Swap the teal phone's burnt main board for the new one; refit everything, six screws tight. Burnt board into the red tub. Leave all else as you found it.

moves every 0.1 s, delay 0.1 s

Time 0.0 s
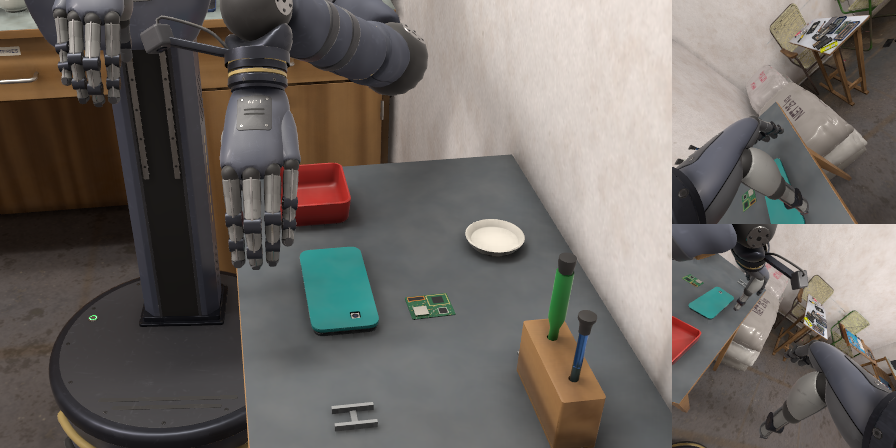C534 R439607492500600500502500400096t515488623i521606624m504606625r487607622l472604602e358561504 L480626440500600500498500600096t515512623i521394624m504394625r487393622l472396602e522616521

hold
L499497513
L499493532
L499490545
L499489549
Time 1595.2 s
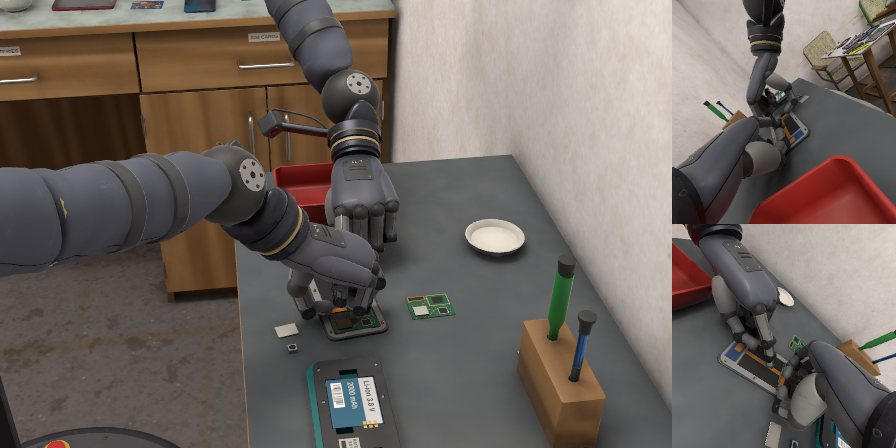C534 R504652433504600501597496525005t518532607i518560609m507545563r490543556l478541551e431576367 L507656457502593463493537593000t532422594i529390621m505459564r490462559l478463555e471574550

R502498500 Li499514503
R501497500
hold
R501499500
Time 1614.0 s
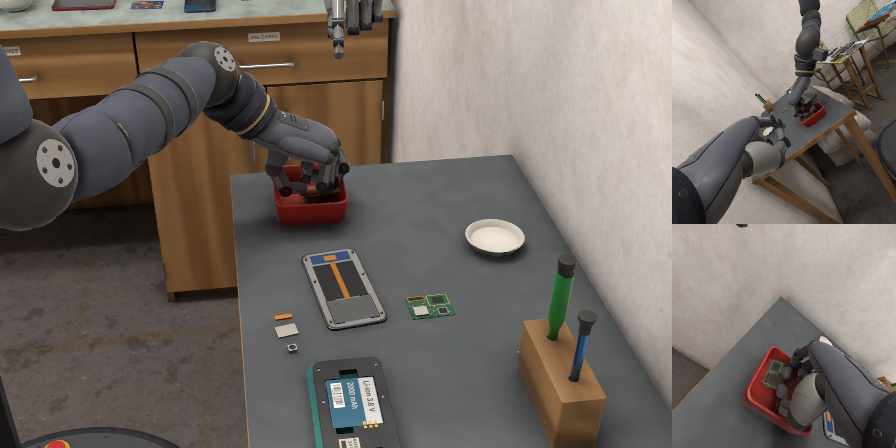C534 R496649489509600502598490515003t518533607i519558609m507545563r490543556l478541551e437593409 L507623547503594466493534594000t532422594i529390621m505459564r490462559l478463555e448539603

Rt500498500i500502500
Rt500496500i500504500
Rt500494501i499506500
Rt500493501i499510500m500499505r500500503l500500503
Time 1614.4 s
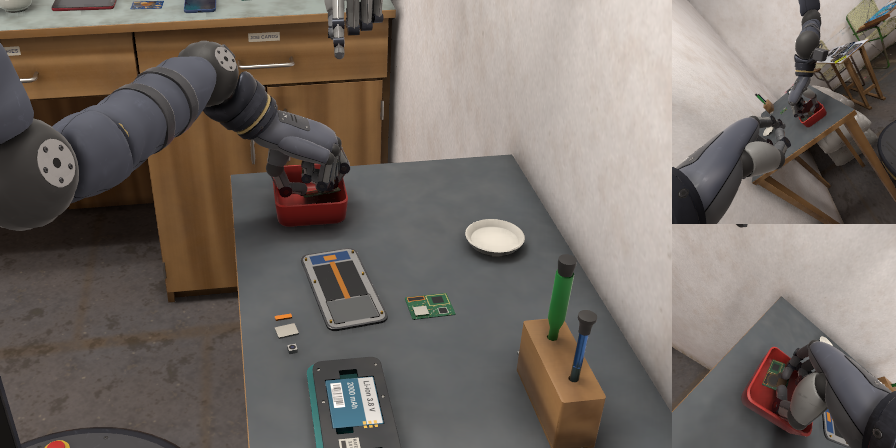C534 R496649489509600502598491515004t518532607i519557609m507545563r490543556l478541551e437593409 L507623547503594466493534594000t532422594i529390621m505459564r490462559l478463555e448539603

Rt500493500i499510500m500499506r500499504l500499503
R500505498t499493499i498511500m500500507r500498507l501498506
Rt499492499i498512501m500500506r500499504l500499504
Rt499491500i498512502m500500505r500501504l500500503
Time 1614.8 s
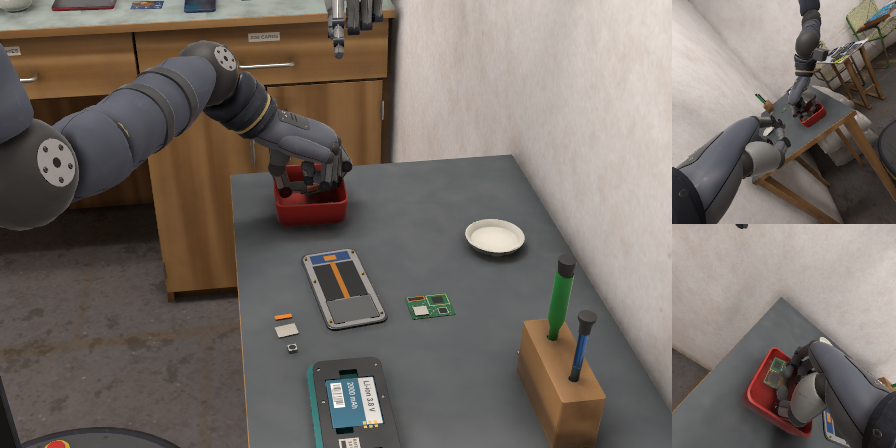C534 R496648489510600502598490515005t518532605i519559605m507544569r490541561l478540555e437593409 L507623547503594466493534594000t532422594i529390621m505459564r490462559l478463555e448539603

Rt499492501i498507503m500499504r500499504l501499503
Rt500499501i500499502m500500501r500499502l501499501
Rt500505498i501494499m500500497r500499498l501500499
Rt501510496i502490496m500500497
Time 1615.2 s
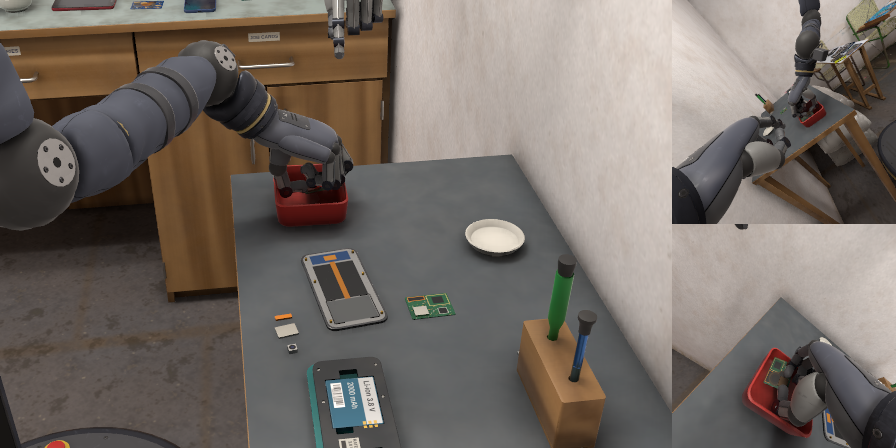C534 R497648489510599502598490515004t518532605i519559605m507543573r490540565l479539558e437593410 L507623547503594466493534594000t532422594i529390621m505459564r490462559l478463555e448539603

Rt500508496i501492497m500500497l501501497
Rt501507497i501493498m500500497r500500497
R499504498t500503498i500496499m500500497l501501498
R499497498t500501498i500497499m500500497r500500497l500500498
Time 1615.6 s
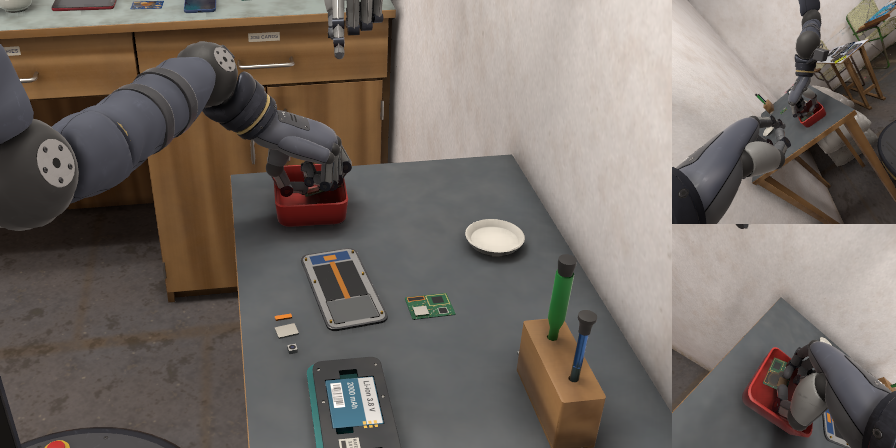C534 R496649489510599502598490515003t518533607i518558607m507544569r490541561l479540555e437593409 L507623547503594466493534594000t532422594i529390621m505459564r490462559l478463555e448539603

R499489498t500500498i500498499m500500497r500501497l500500498
R500482499t500499499i500499500l500501498e506496497
R501479500t500498500m500501499r500501500l500501500
R500480500t499500500i500498500m500500502r500500502l500500501
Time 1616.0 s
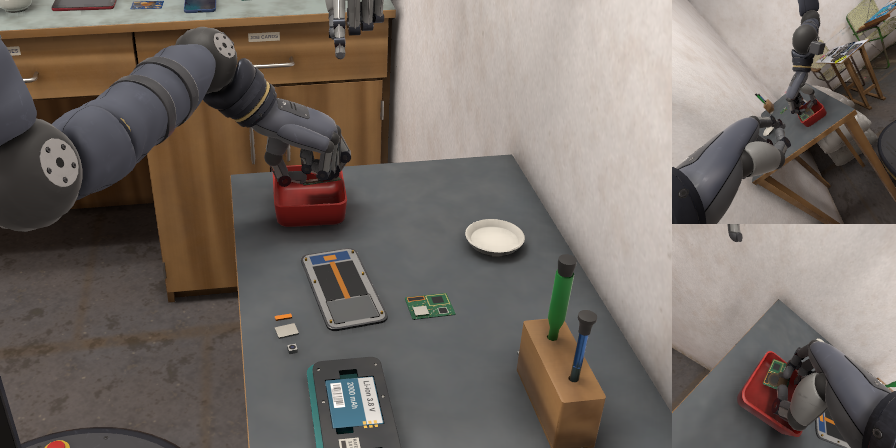C534 R496642489509600501598491515004t518532606i518558607m507544565r490541558l479541553e438592408 L508623547503594466493534594000t532422594i529390621m505459564r490462559l478463555e449539603

R500482500t500501500i500499500m500500503l500499502
R500489500t500499501i499506501m500499508r500497504l501498506
R500496500m500498505r500497504
Rr500498503l500499504
